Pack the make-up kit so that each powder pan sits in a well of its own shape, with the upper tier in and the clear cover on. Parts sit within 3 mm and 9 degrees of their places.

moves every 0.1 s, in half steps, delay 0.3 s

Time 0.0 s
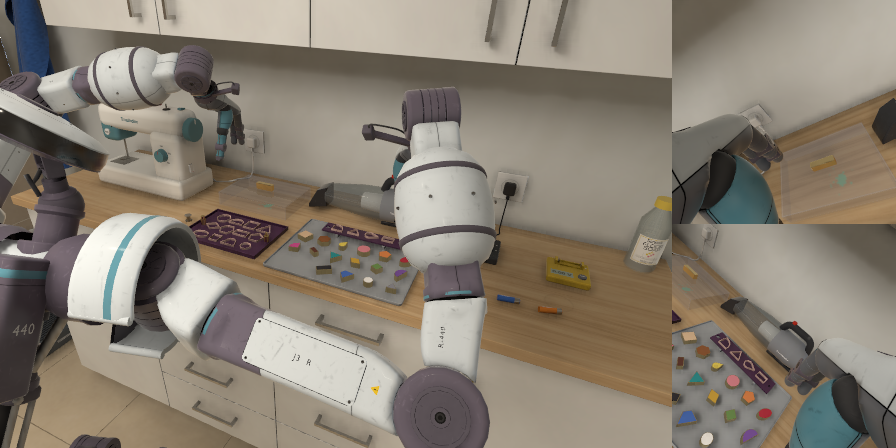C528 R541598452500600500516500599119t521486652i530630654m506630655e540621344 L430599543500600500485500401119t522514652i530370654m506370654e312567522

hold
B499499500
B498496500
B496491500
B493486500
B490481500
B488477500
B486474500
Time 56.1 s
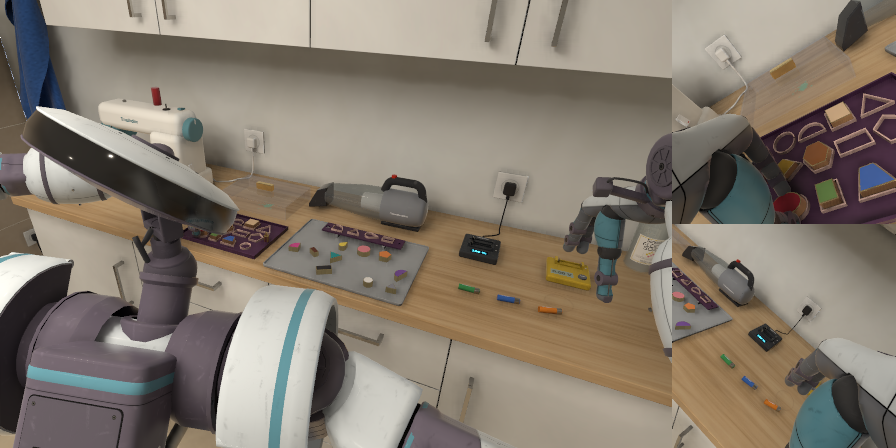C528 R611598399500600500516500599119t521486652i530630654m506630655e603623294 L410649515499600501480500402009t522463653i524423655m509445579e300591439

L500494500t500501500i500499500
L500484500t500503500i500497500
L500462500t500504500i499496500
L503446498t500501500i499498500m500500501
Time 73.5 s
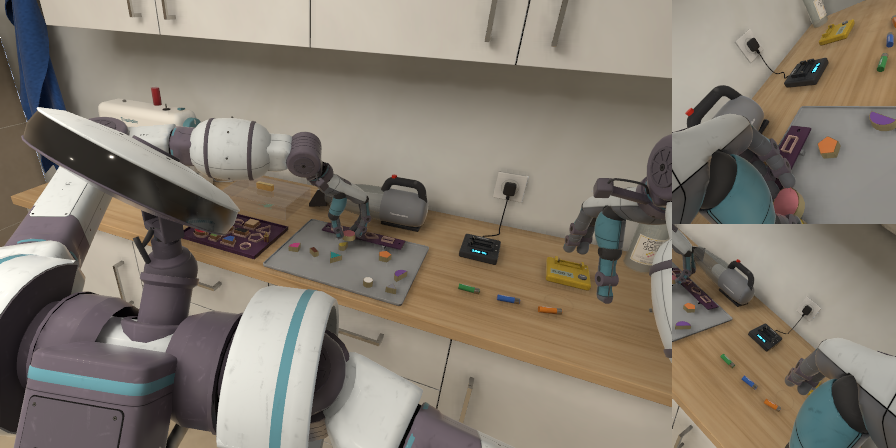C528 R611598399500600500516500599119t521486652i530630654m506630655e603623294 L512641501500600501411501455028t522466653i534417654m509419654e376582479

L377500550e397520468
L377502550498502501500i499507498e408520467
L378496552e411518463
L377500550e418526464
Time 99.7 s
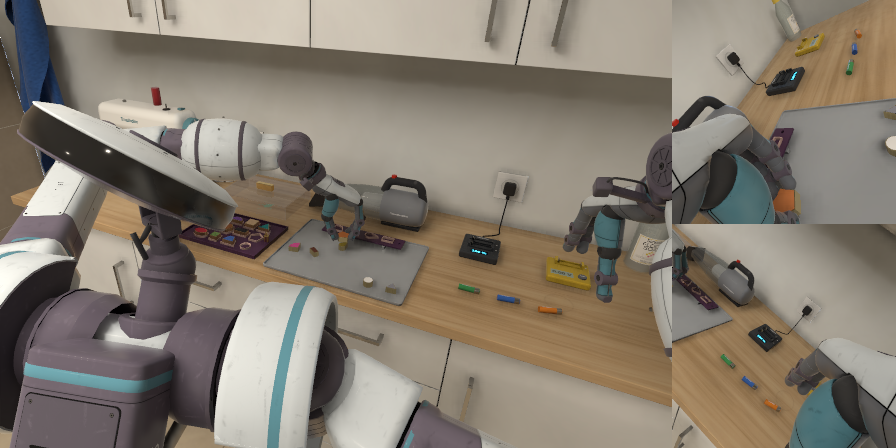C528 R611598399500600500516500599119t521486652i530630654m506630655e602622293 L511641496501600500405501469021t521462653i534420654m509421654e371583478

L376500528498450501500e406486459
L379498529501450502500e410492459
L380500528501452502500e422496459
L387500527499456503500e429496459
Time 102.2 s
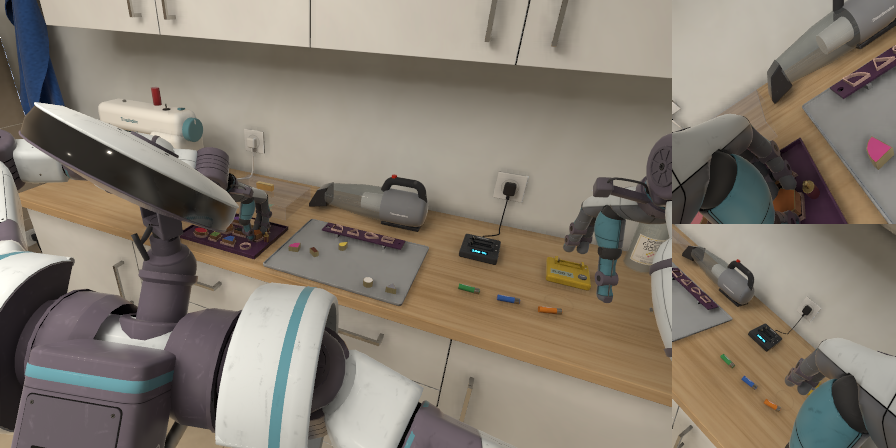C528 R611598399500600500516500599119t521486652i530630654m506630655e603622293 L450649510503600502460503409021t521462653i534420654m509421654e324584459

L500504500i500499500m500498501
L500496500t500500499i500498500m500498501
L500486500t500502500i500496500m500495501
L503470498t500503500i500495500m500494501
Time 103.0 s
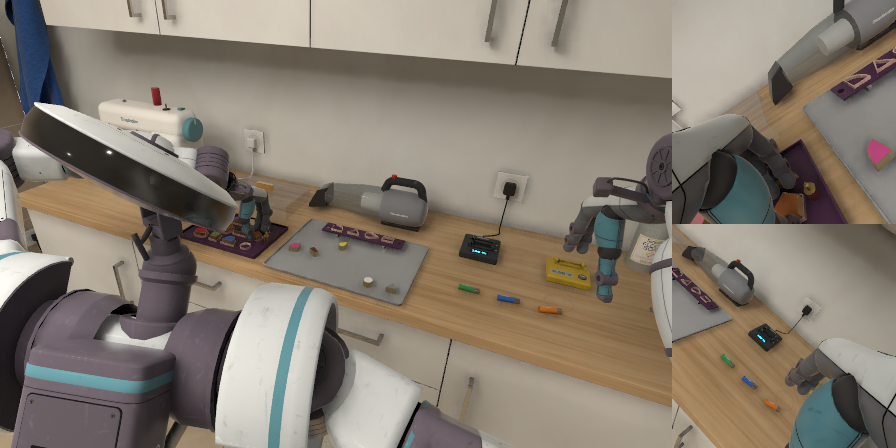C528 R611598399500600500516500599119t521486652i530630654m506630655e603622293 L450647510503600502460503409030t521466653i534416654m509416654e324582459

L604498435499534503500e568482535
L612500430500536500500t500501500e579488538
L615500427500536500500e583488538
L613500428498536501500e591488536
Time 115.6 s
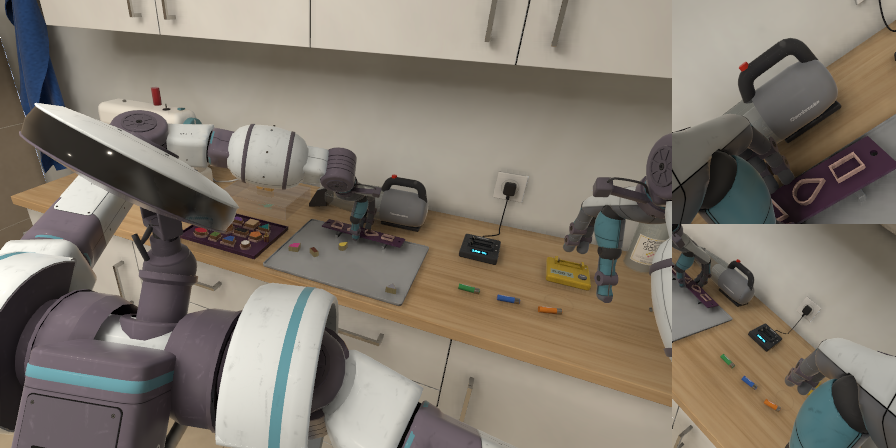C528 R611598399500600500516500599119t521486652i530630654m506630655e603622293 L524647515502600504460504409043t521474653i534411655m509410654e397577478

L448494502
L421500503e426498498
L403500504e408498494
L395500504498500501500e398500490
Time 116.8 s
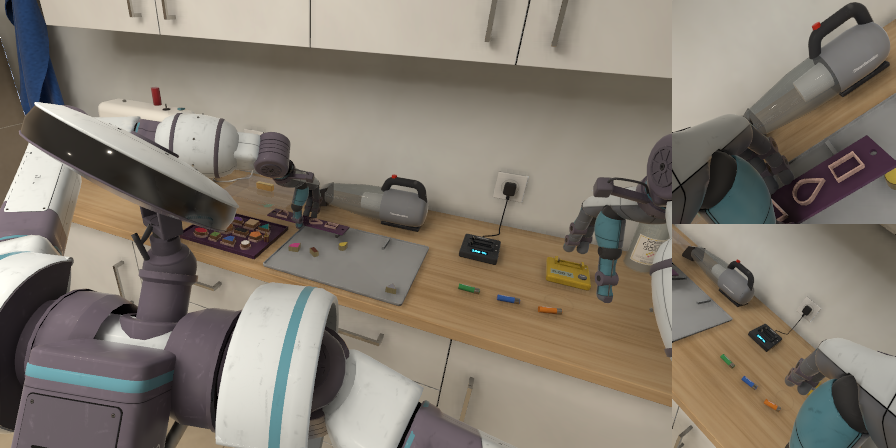C528 R611598399500600500516500599119t521486652i530630654m506630655e602622293 L482641517501600503460504409043t521474653i534411655m509411655e355575472

L395500504e410516454
L395500504e412512449
L396500503
L408498503
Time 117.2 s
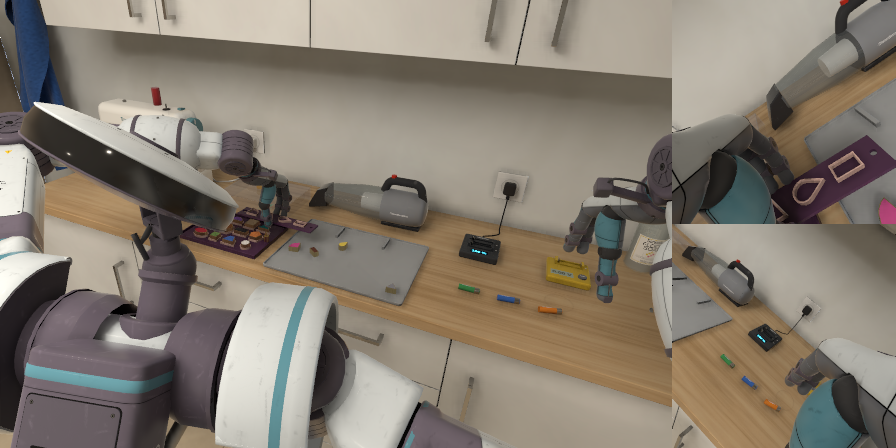C528 R611598399500600500516500599119t521486652i530630654m506630655e602622293 L460641518501600503460503409043t521474653i534411655m509411655e336577464

L424500504
L447500504
L469502501
L487502501e493498492
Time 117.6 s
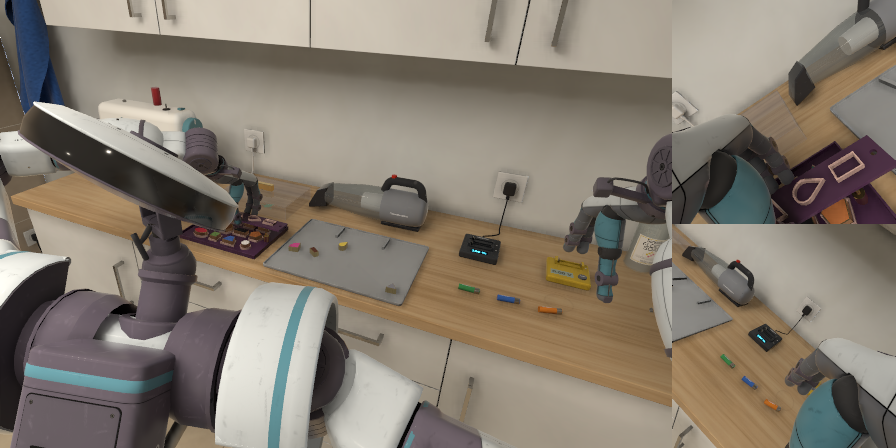C528 R611598399500600500516500599119t521486652i530630654m506630655e602622293 L439641519502600502460502409043t521474653i534411655m509411655e318581454

L496506500e501492497
L500510500499500503500e504496503
L500512500
L500512500
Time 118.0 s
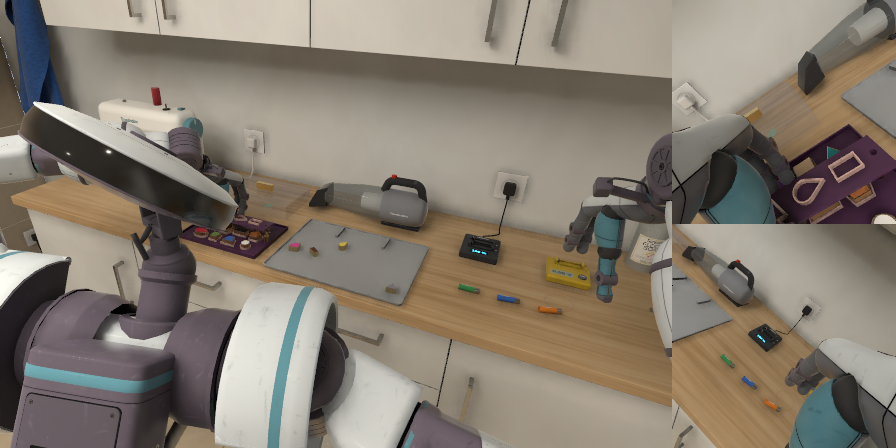C528 R611598399500600500516500599119t521486652i530630654m506630655e602622293 L432641520502600502459502409043t521474653i534411655m509411655e313583450

hold
hold
hold
L499500498503498498500
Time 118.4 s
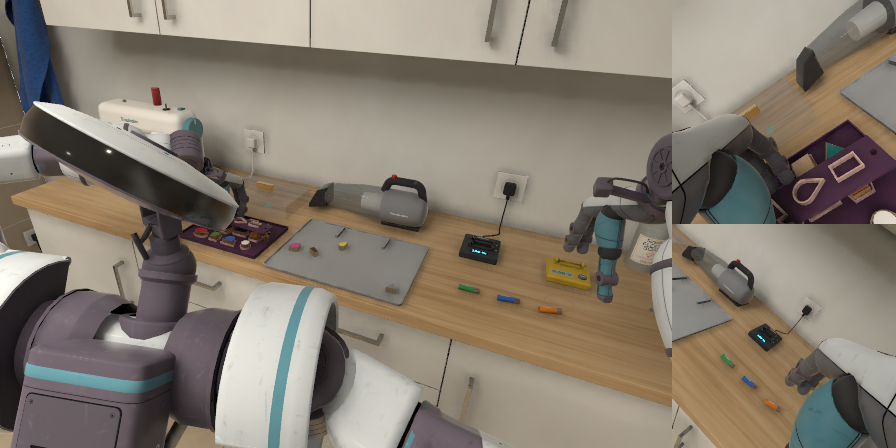C528 R611598399500600500516500599119t521486652i530630654m506630655e602622293 L432643520500600501459501409043t521474653i534411655m509411655e313583450

L499500498507496496500
L499500498507496496500
L499502498505498497500
L499512498
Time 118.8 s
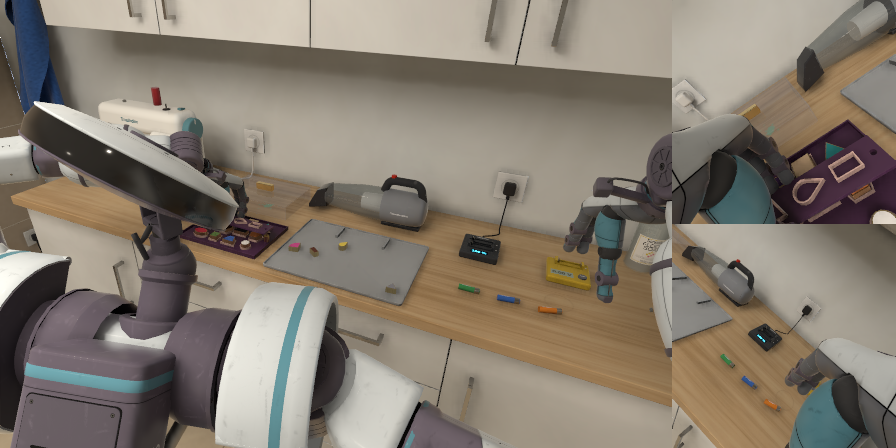C528 R611598399500600500516500599119t521486652i530630654m506630655e602622293 L432643520501600503460503408043t521474653i534411655m509411655e313583450

L500522500
L500520500
L500514500
hold
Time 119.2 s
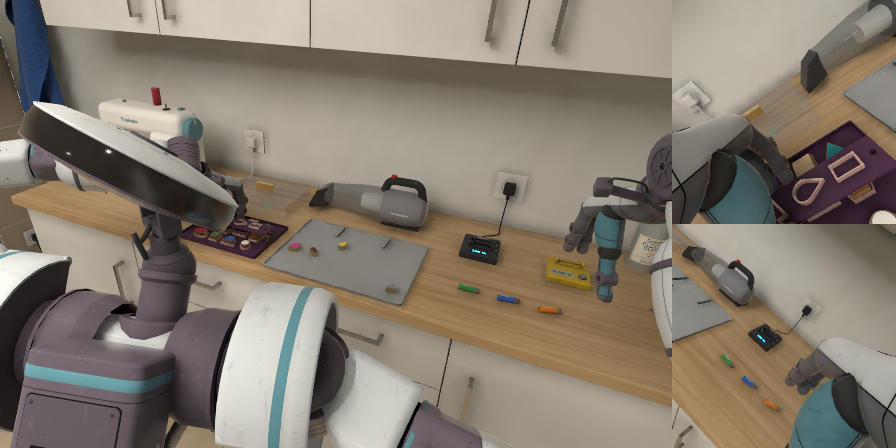C528 R611598399500600500516500599119t521486652i530630654m506630655e602622293 L431645519503600506462506408043t521474653i534411655m509411655e311585449

hold
hold
hold
Lt502486498i499508499m500507498
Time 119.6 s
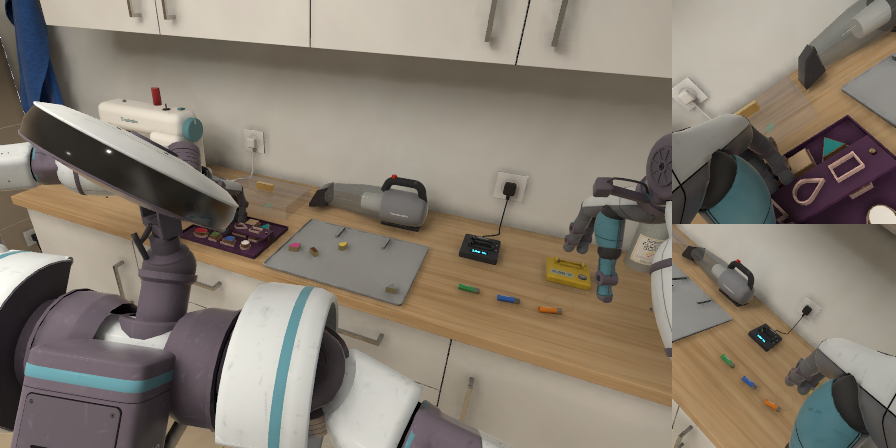C528 R611598399500600500516500599119t521486652i530630654m506630655e602622293 L431647519503600506462506408043t521474653i534411655m509411655e311586450

L500500500t501495499i500503499m500502499
Lt500501500i500499500m500499500
hold
Li500499500m500499500
Lt500501500i500499500m500499500
Lt500503500i500497500m500497500
Lt500505500i500495500m500495500
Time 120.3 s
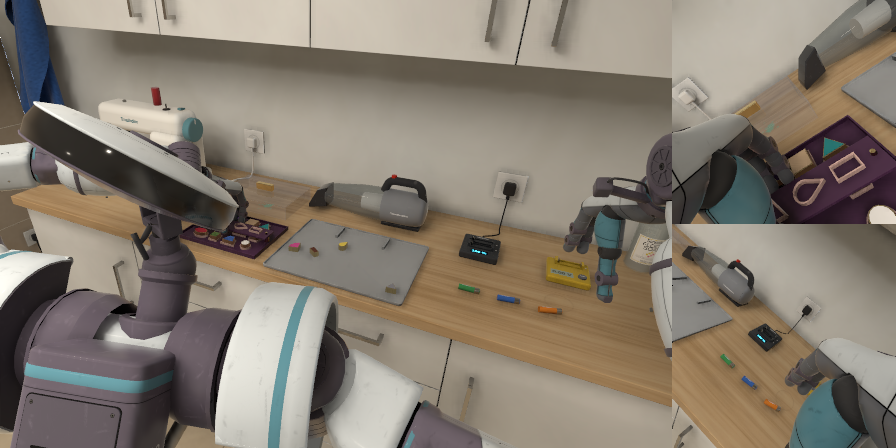C528 R611598399500600500516500599119t521486652i530630654m506630655e602622293 L431647519503600506462506408046t521476653i534410655m509409655e311586450

Lt500504500m500496500
Lt500502500
hold
hold
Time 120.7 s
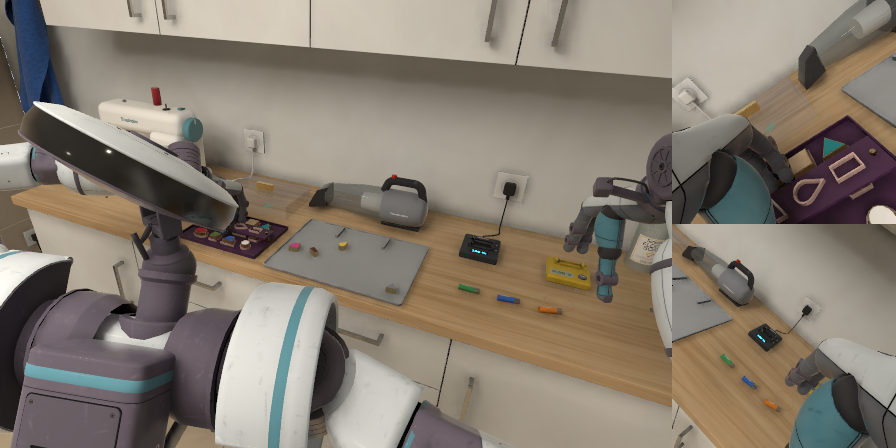C528 R611598399500600500516500599119t521486652i530630654m506630655e602622293 L431647519503600506462506408050t521477653i534408655m509407655e311586450

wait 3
L500494500
L500486500
L502470499
L509460495500496500500t500498500i500502500m500502500e507478501
L527464487497490499500t500494500i500506500m500506500e526468513
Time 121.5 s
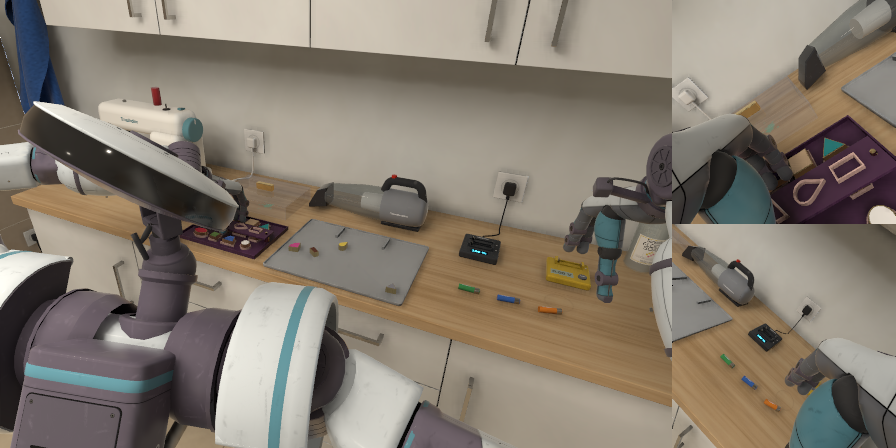C528 R611598399500600500516500599119t521486652i530630654m506630655e602622293 L431647519503600506462506408055t521479653i534404655m509404655e311586450

L552476478497482499500m500509500e546464529
L579490465496472500500i500506500m500505500e576460549
L599498456497464502500t500496500i500506500m500505500e605460565
L611498452497458502500e629454570
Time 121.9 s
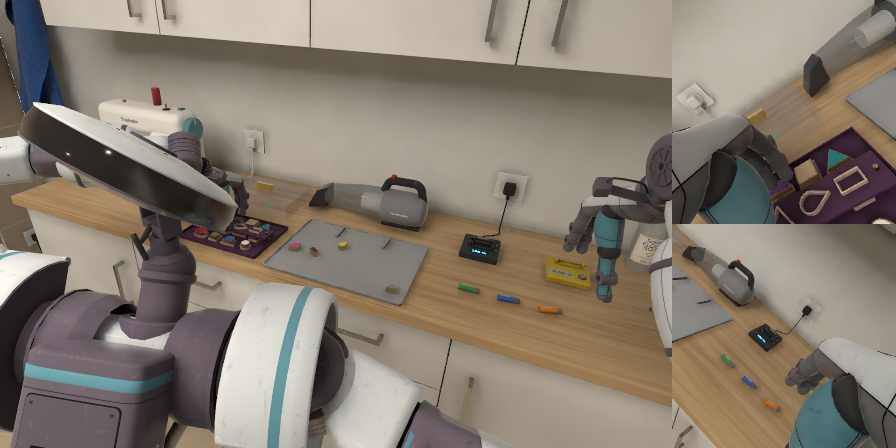C528 R611598399500600500516500599119t521486652i530630654m506630655e603622293 L433640518503600505464506407052t521478653i534406655m509406655e313583450

L616500449497458502500t500496500e643454567
L614498450497458502500t500499500i500502500e652456559
L608500451497460502500t501495499i500503499m500504499e651464549
L590500461497466502500t500498500i500500499m500501500e631472534
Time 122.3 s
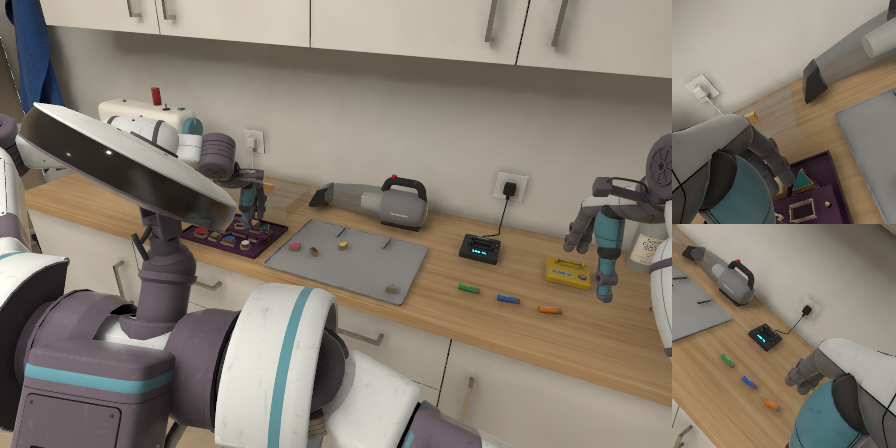C528 R611598399500600500516500599119t521486652i530630654m506630655e603622293 L451639510502600503487503401039t521473653i534414655m509413655e332575461

L570504470499474503500i500499500
L544510480499484503500m500498500
L523516487498492501500
L507520496
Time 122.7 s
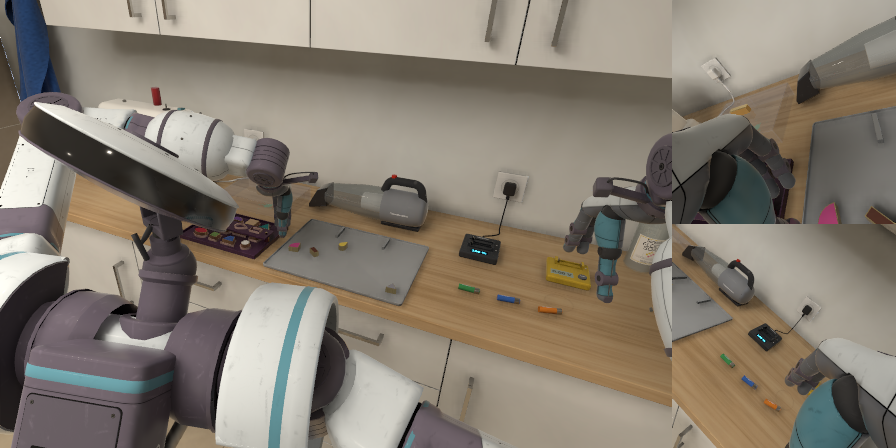C528 R611598399500600500516500599119t521486652i530630654m506630655e603622293 L473639501501600501514501401032t522469653i534417654m509416654e360567471

L502518499
L500512500
L500506500
hold
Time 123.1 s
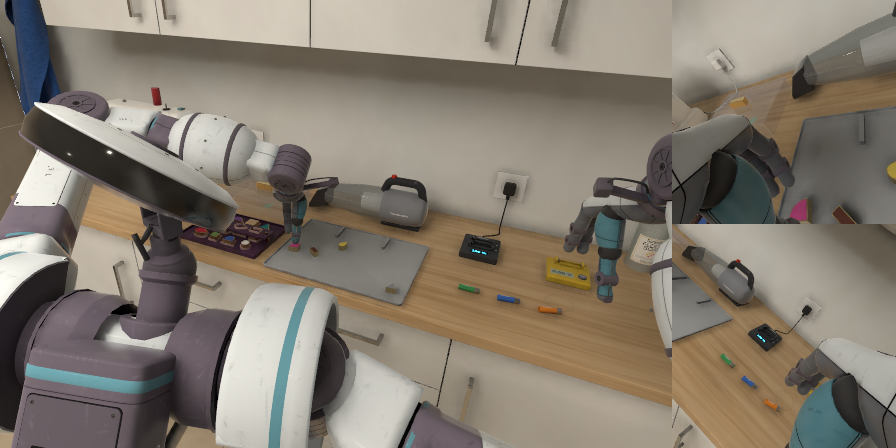C528 R611598399500600500516500599119t521486652i530630654m506630655e603622293 L479642497500600500522500402034t521469653i534415655m509415654e370568473

hold
hold
hold
L505508502
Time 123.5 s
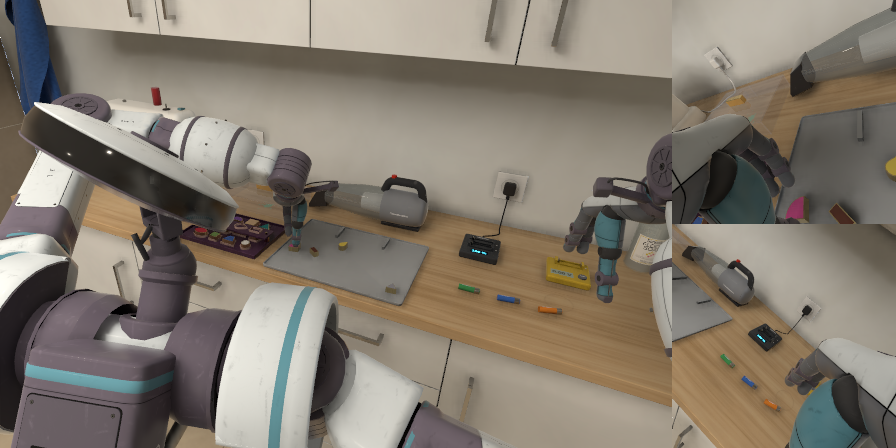C528 R611598399500600500516500599119t521486652i530630654m506630655e603622293 L479643498500600500522500402034t521469653i534415655m509415654e370569474

L509516504502498499500
L509528504
L505534504e506512506
L501530502
L500518500t500498500i500502500m500501500
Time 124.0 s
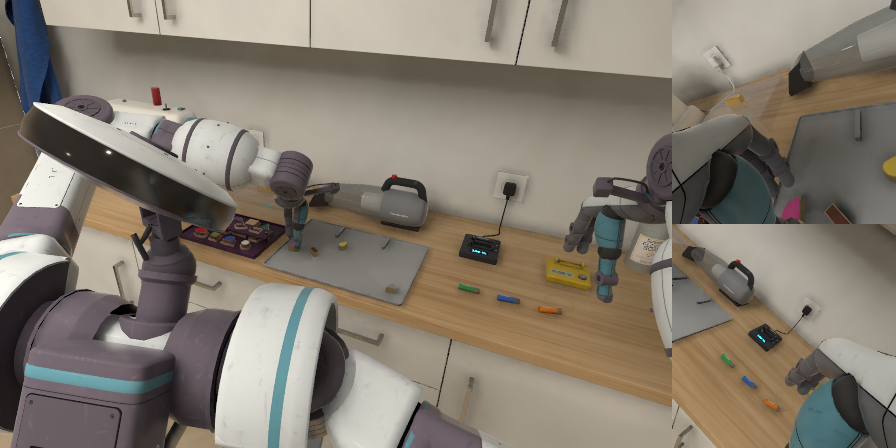C528 R611598399500600500516500599119t521486652i530630654m506630655e602622293 L480645498501600501522500402034t521469653i534415655m509415654e371570474

L502508499t500495500i500505500m500505500
L502504499t500495500i500505500
Lt500495500i500505500m500505500
Lt500496500i500505500m500505500
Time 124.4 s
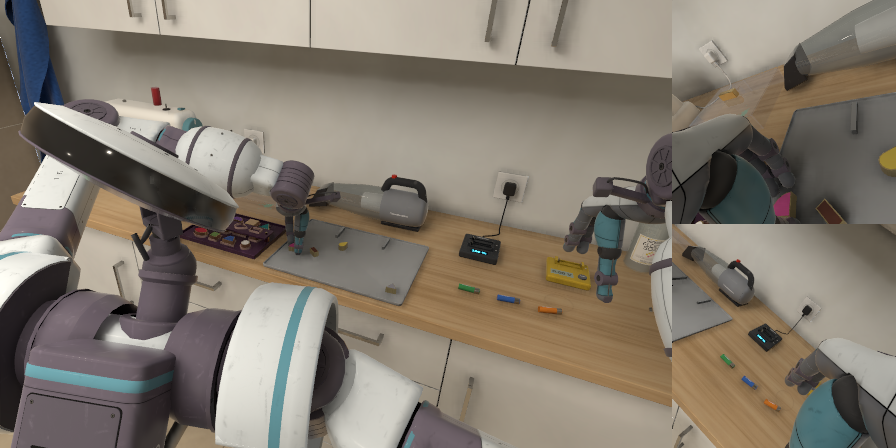C528 R611598399500600500516500599119t521486652i530630654m506630655e603622293 L480651498501600501523501403033t521468653i534416655m509415654e373572475

Lt500496500i500505500m500505500
Lt500501500i500501500m500505500
Lt500496499i499502499m500501499
Lt501489497i499505498m500503498
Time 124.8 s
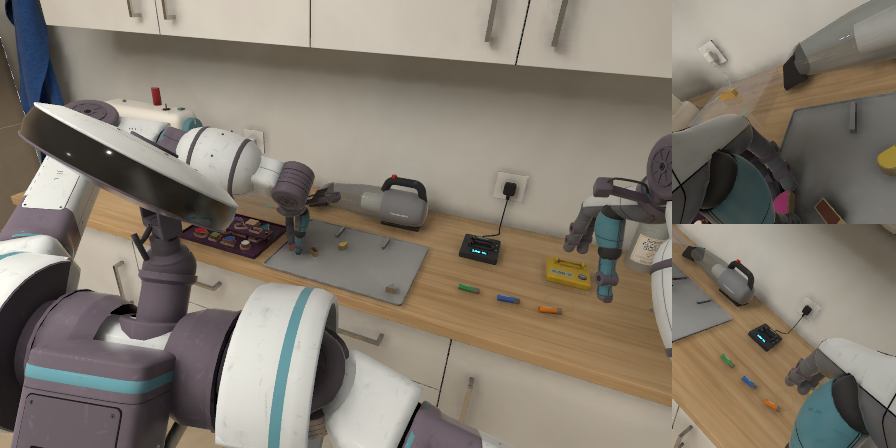C528 R611598399500600500516500599119t521486652i530630654m506630655e603622293 L480651498501600501523501403023t521464653i534421655m509421654e373572476

L500494500t502481495i499508497m500505497
L498482501i499509497m500507497
L497460502500502500500t502482495
L492446502499508498500e476474486
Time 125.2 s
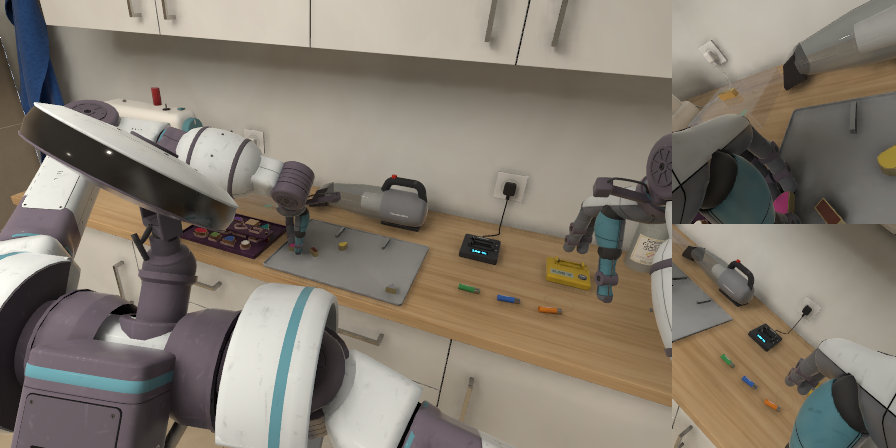C528 R611598399500600500516500599119t521486652i530630654m506630655e602622293 L480651498501600501523501403021t521463653i534422655m509423654e373572476

L477446508500520500500e451478482
L457458517500532500500e418490477
L434478525500548500500e382510470
L419490532500560500500
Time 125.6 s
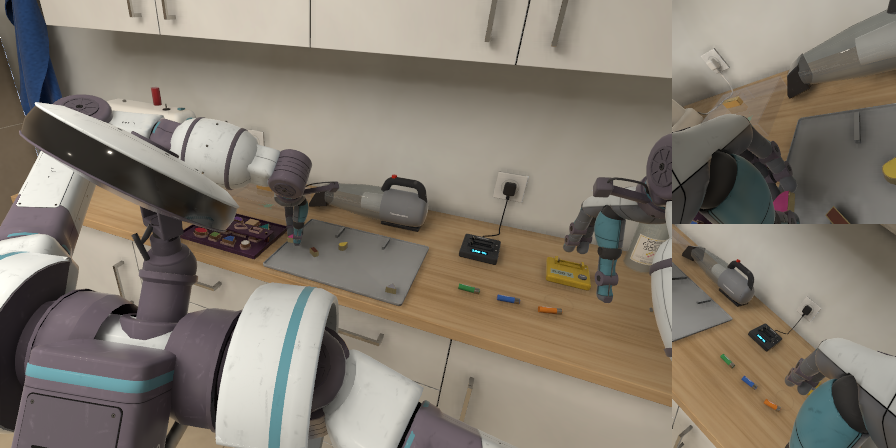C528 R611598399500600500516500599119t521486652i530630654m506630655e603622293 L479643499501600501519500402020t522462653i534423654m509423654e370569474

L411498534500568500500
L410500536499570498500e352552445
L410500536499570498500e363552439
L410500536499570498500e382554440
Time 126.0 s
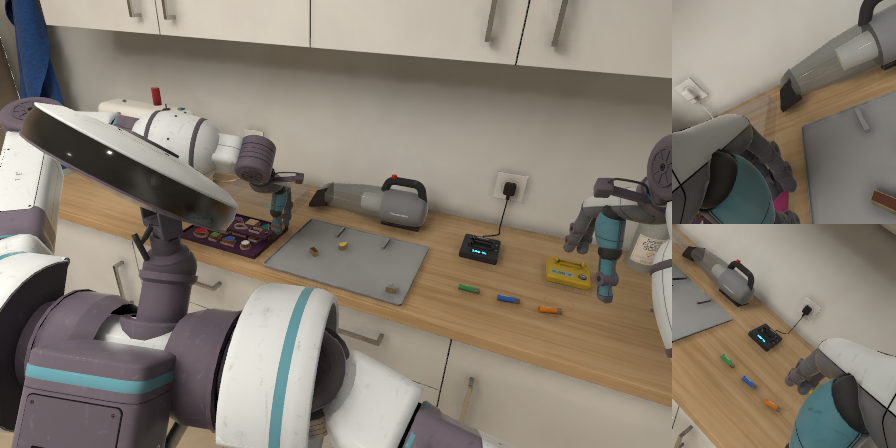C528 R611598399500600500516500599119t521486652i530630654m506630655e602622293 L466638504500600501484501401020t522462653i534423654m509423654e350570469

L414500534501568497500e403552445
L418500534501564497500e426546454
L422502532499562498500e443544463
L422500532499560498500e456558474
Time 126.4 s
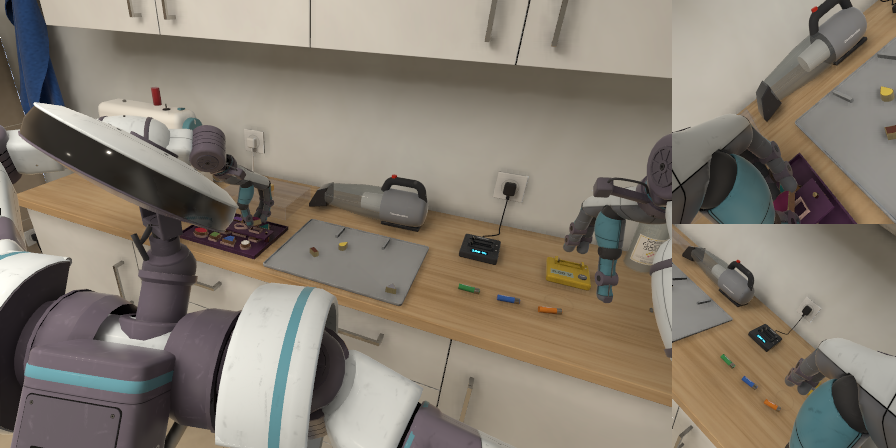C528 R611598399500600500516500599119t521486652i530630654m506630655e602622293 L449638511500600501439500420019t522462653i534423654m509423654e324580458

L420502533497562499500e470564487
L418502534498564501500
L422502532498562501500
L433502528498554501500
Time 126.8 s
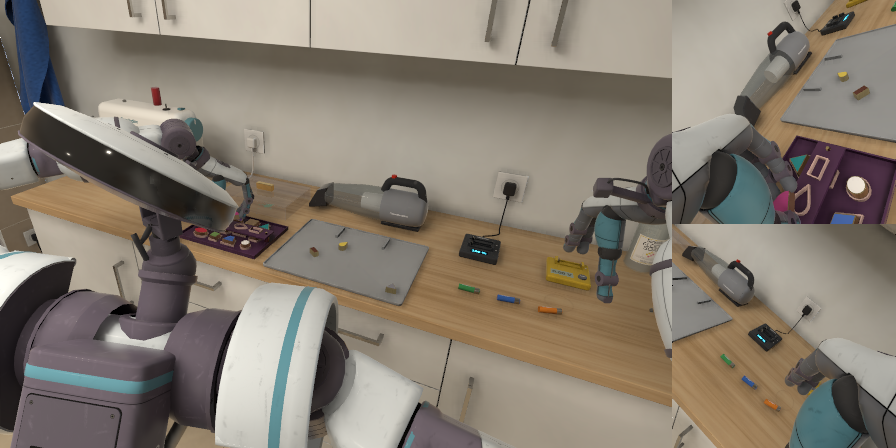C528 R611598399500600500516500599119t521486652i530630654m506630655e602622293 L433638517501600501412501453019t522462653i534422654m509423654e311590450

L450502521497540499500
L468504513498524501500
L483508507498512501500
L495510503
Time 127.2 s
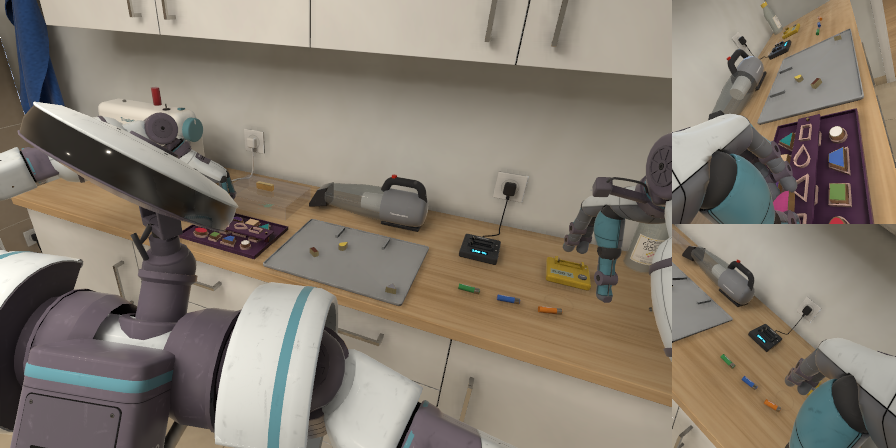C528 R611598399500600500516500599119t521486652i530630654m506630655e602622293 L418638524501600501400501491019t522462653i534423654m509423654e308599449

L500510500498502501500
L500508500
hold
hold
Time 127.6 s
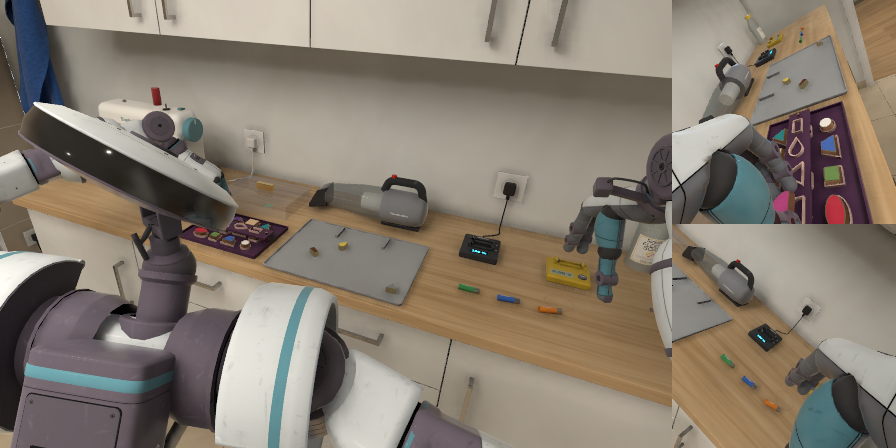C528 R611598399500600500516500599119t521486652i530630654m506630655e602622293 L415640525501600500400501499019t522462653i534423654m509423654e309601450

hold
L500500500499500503500
L499500498497500504500
L499502498
L500506500
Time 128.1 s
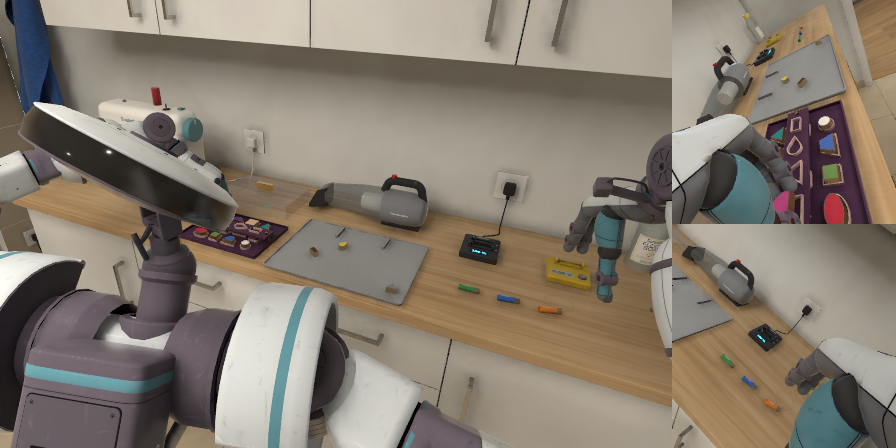C528 R611598399500600500516500599119t521486652i530630654m506630655e602622293 L415640525501600500400501500019t522462653i534423654m509423654e309601450

L500512500
L500516500e500498500
L500516500
L500510500t501487496i499507498m499505498
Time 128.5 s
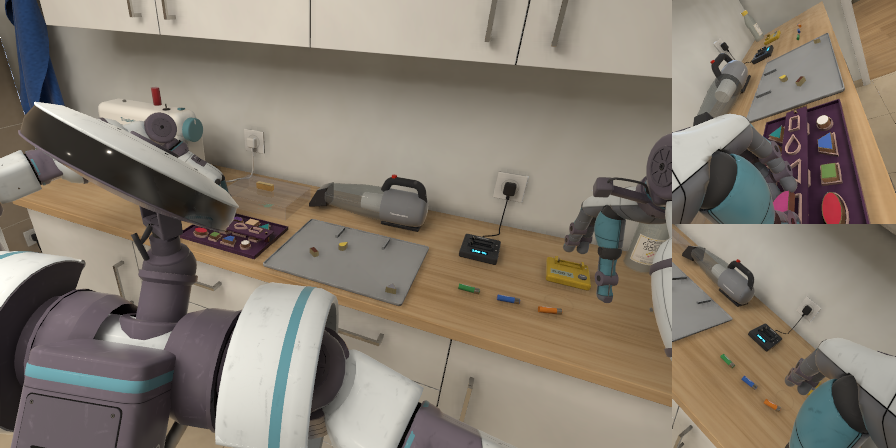C528 R611598399500600500516500599119t521486652i530630654m506630655e602622293 L415641525499600499400499500019t522462653i534423654m509423654e310601451

Lt500496499i500502499m500502499
L500504500t500501500i500499500m500499500
L500504500
Li500499500m500498500
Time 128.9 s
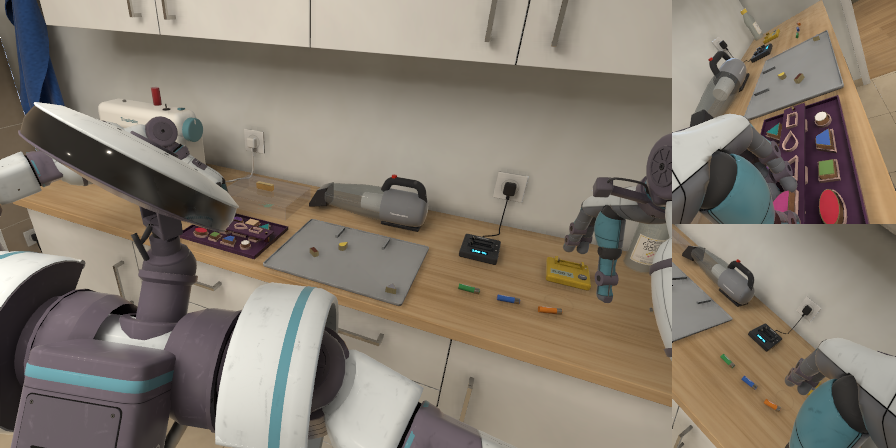C528 R611598399500600500516500599119t521486652i530630654m506630655e602622293 L415644525500600499400499499019t522462653i534422654m509423654e310601451

L500498500t500501500i500499500m500498501
L500490500t500502500i500497500m500495501
L503480498t500504500i500496500m500494501
L511474496500498500500t500499500i499500500m500499501
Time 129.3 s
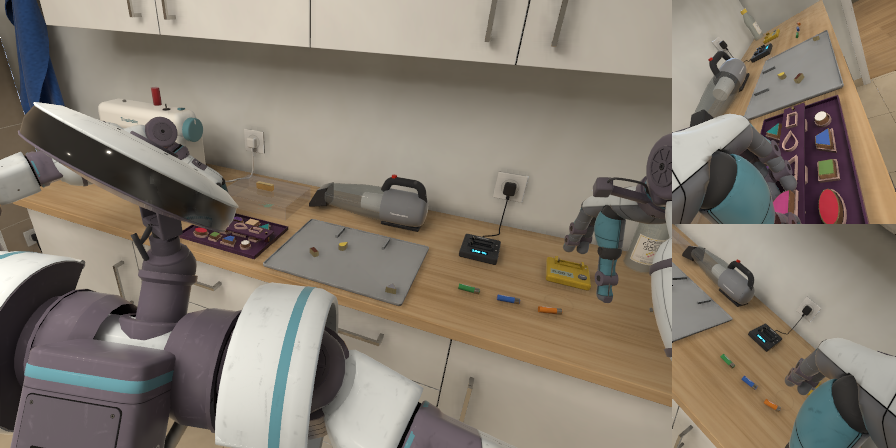C528 R611598399500600500516500599119t521486652i530630654m506630655e602622293 L415644525500600499400500499023t522464653i534421654m509422653e310601451

L533478489500494500500t500494499i499503500m500503500
L557488479500490500500t500498500i500501500m500501500e512484509
L586496466500486500500t500498500m500501500e520482516
L606498459500480500500t500501500i501500500e529482523
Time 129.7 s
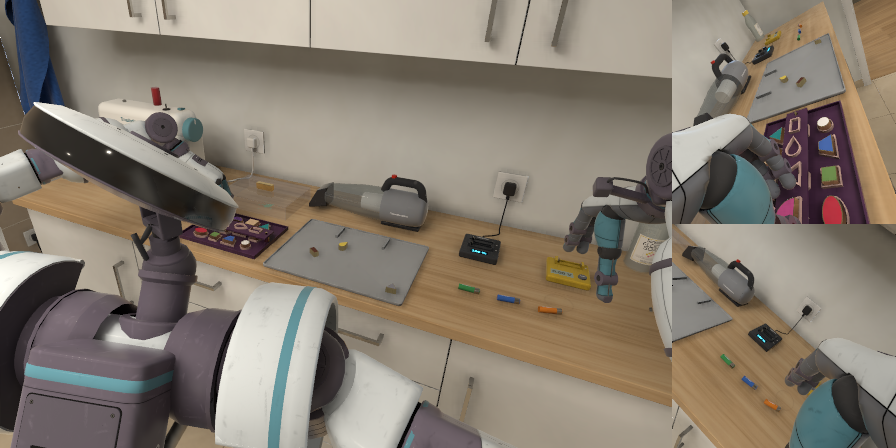C528 R611598399500600500516500599119t521486652i530630654m506630655e602622293 L415641524499600499400499499029t521467653i534418654m509417654e310600451

L619498454502478499500i500501500m500501500e536480528
L620500453502478499500e545472532
L622500452502478499500e552468535
L622500452501478497500e559464536
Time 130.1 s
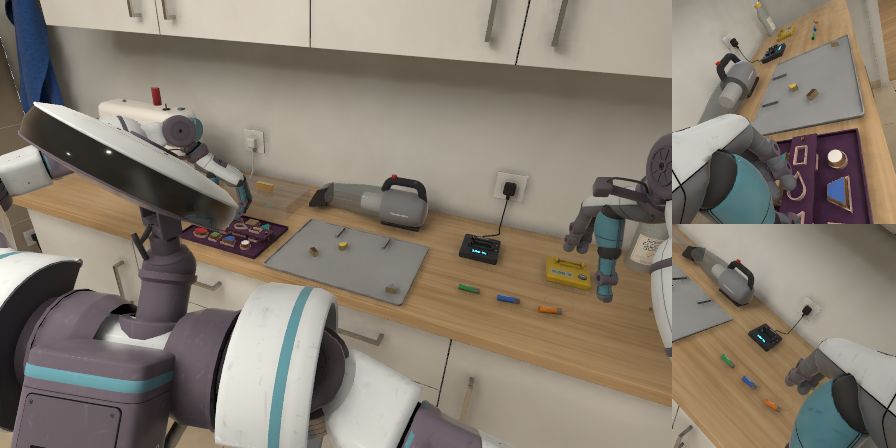C528 R611598399500600500516500599119t521486652i530630654m506630655e603622293 L434639517499600498401499487024t521464653i534420654m509419655e314597454

L622502452501478497500e567466538
L622500452501478497500e577464539
L620502451502478499500e583462538
L615498456503478498500e586460535
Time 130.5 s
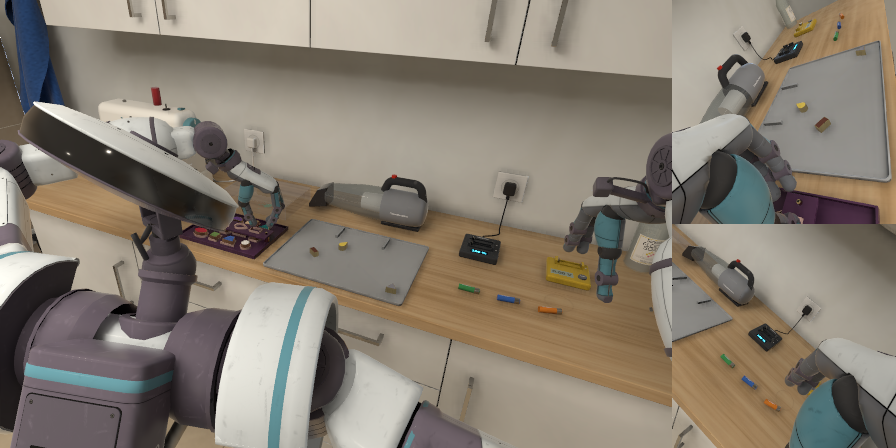C528 R611598399500600500516500599119t521486652i530630654m506630655e602622293 L458639508499600499404499472024t521464653i534420654m509420654e325591462

L598502461503482498500e583468529
L579502469502486499500e567474522
L549510482502490499500
L528514489
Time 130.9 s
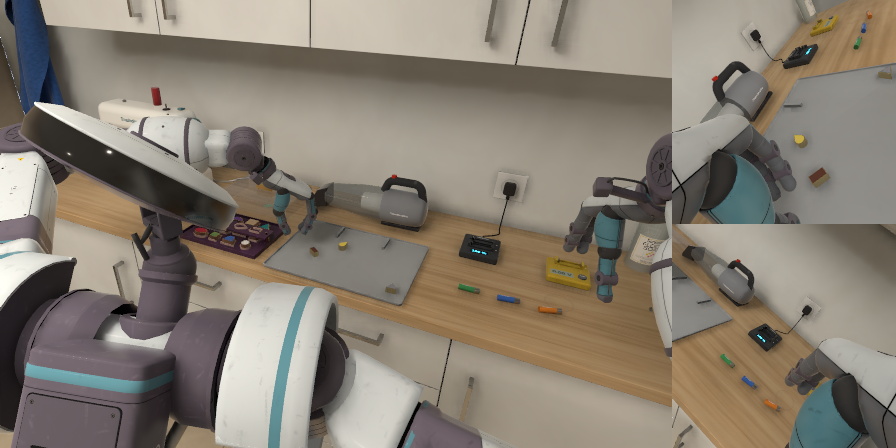C528 R611598399500600500516500599119t521486652i530630654m506630655e603622293 L482639498500600499409500458024t521464653i534420654m509420654e342583469

L510518497
L502518499
L500514500
L500510500
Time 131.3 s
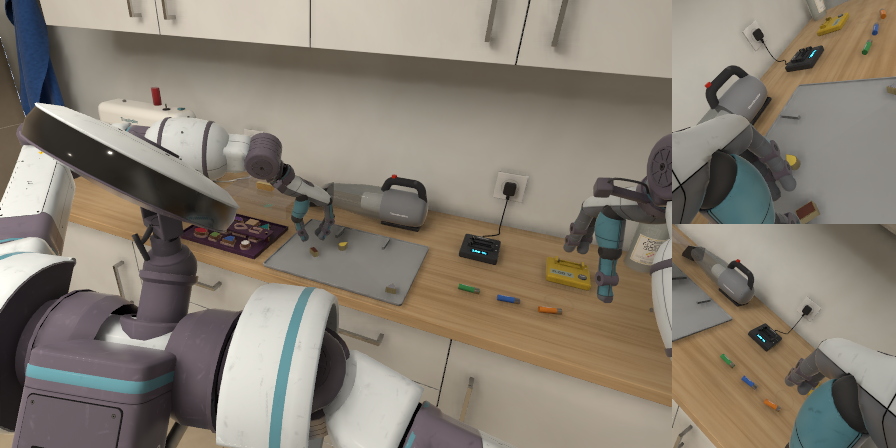C528 R611598399500600500516500599119t521486652i530630654m506630655e603622293 L491641495500600500412500453024t521464653i534420654m509420654e353580473

hold
hold
hold
L503504494499498498500
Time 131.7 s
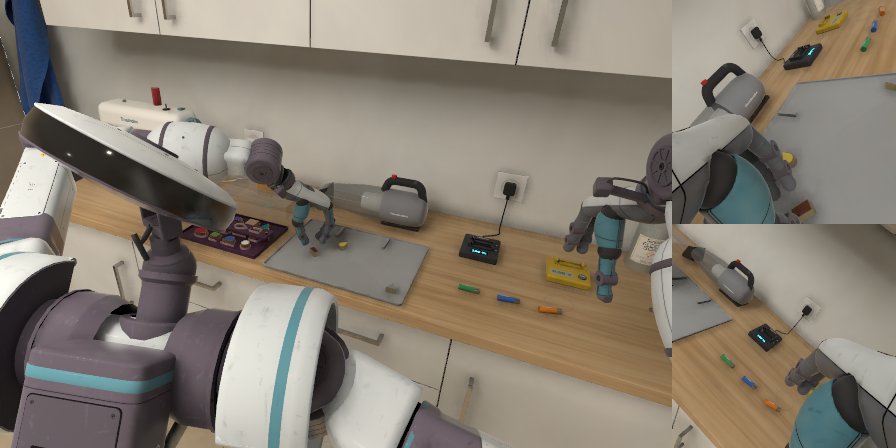C528 R611598399500600500516500599119t521486652i530630654m506630655e603622293 L491644495500600500412500453024t521464653i534420654m509420654e353581473

L506512490
L506524490
L503532496
L502528499
L500518500i500501500m500502500e501506502
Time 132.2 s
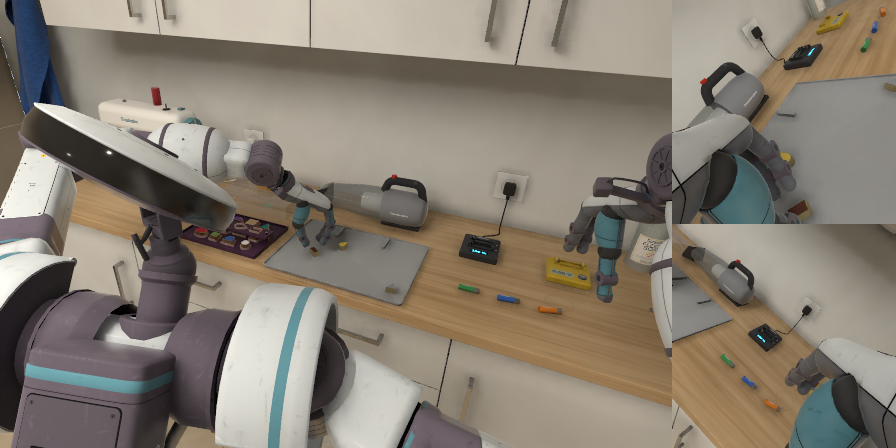C528 R611598399500600500516500599119t521486652i530630654m506630655e603622293 L492644494501600500412501452024t521464653i534420654m509420654e353582473

L500508500t500496500i500504500m500505500e500500500
L499504498m500505500e497498499
L499504498498500501500i500504500m500505500
L500500500t500497500i500505500m500505500
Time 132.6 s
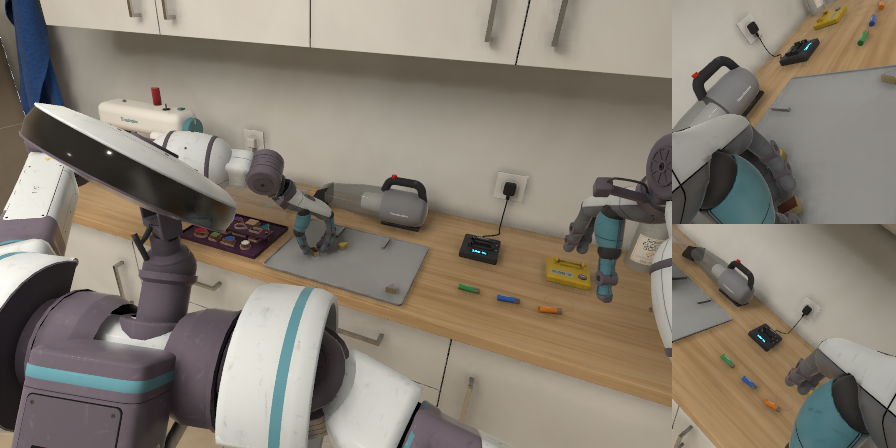C528 R611598399500600500516500599119t521486652i530630654m506630655e603622293 L492650493501600500412501452023t521464653i534421654m509420654e354585474

Lt500497500m500505500
Li500505500m500505500
Li499501499m500501499
Lt501491497i499503498m499503497
